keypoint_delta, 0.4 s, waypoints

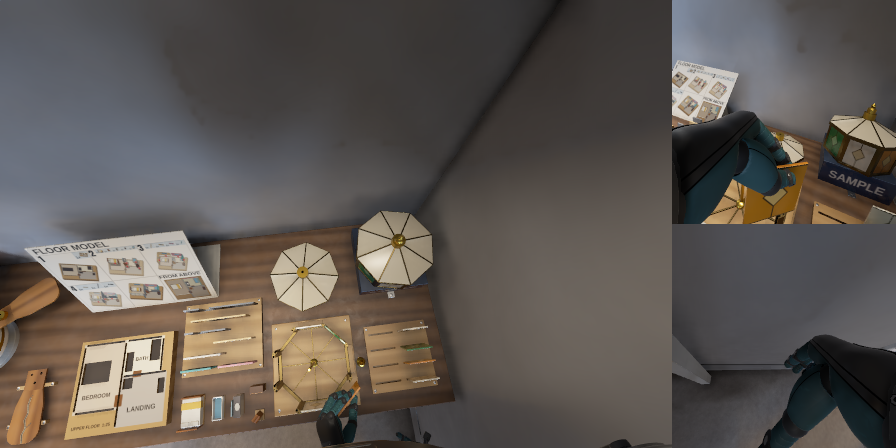R 258 1113 -344, -33 93 18, 84 38 -40, 96, tips 15 -12 123, 21 106 124, 4 106 125, -13 107 122. L 36 760 -149, 43 68 59, 68 18 -71, 0, tips 16 -40 124, 21 -54 126, 5 -52 125, -12 -49 121. Base. Head -7 69. Camera 1740, 0 93 36, 100 0 0

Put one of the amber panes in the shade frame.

R500500500t500500500i500500500m500500500r500500500 L490513493485499513482498510t503464480i498525487m500507496r501504498 B500500500
